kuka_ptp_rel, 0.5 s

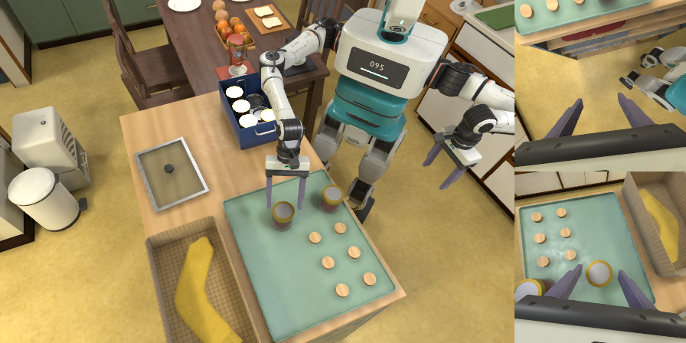R joints 93 13 -89 59 -95 69 15, 672 -35 136, 36 22 -91, 52 -85 0, 86. L joints 108 79 -88 128 -75 103 11, 322 330 179, 0 0 -100, -64 -77 0, 84. Torso joints 384. Base. Camera 1158 180 1068, -48 -32 -82, -55 83 0

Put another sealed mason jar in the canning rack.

R: PTP_REL {A1 -2.63, A2 0.22, A3 -1.02, A4 0.50, A5 -1.53, A6 -2.73, A7 0.39}
